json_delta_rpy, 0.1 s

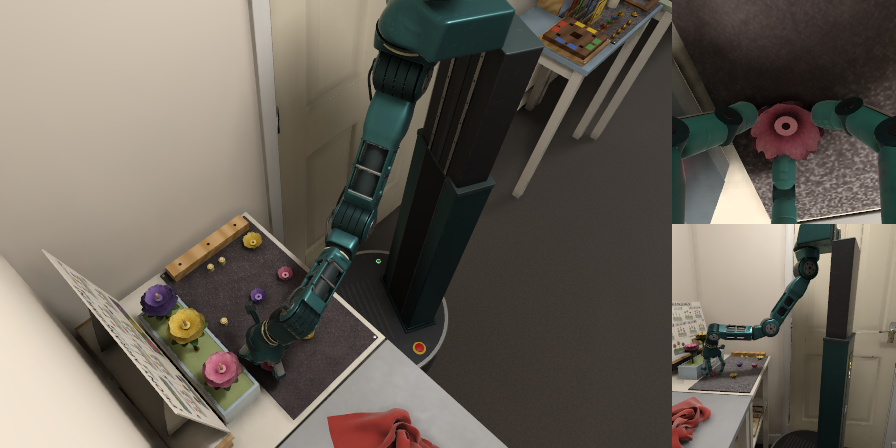R 469 289 24, 1 0 -100, -94 33 -1, 44, tips 0 -30 152, 27 16 152, -25 15 152. Base. Camera 535 765 1249, -23 -53 -81, -94 34 5

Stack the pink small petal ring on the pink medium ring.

{"arm": {"position": {"x": 0.0, "y": 0.0, "z": 12.1}, "grip": 0.20}}
